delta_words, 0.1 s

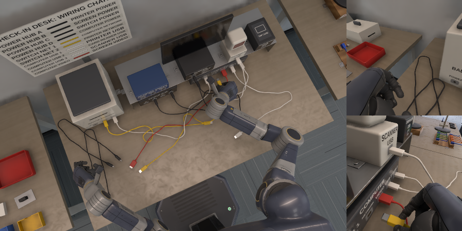R 227 1189 373, -19 89 42, 91 0 42, 2, tips 17 34 124, 16 57 126, 7 45 63, -10 44 56, -22 42 51. L -333 1123 17, 10 88 46, 98 0 -22, 13, tips 17 -27 107, 17 -67 108, 7 -43 74, -10 -40 66, -22 -39 59. Base. Camera 1996, 0 98 19, 100 0 0

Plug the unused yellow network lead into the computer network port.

R left 4 down 16 away 7 cw 2 close 2t503527488i506472486m500500500r500500499l500500500 L near 1 open 1t500500500i499499500m500500500r500500500l500501500 B500500500
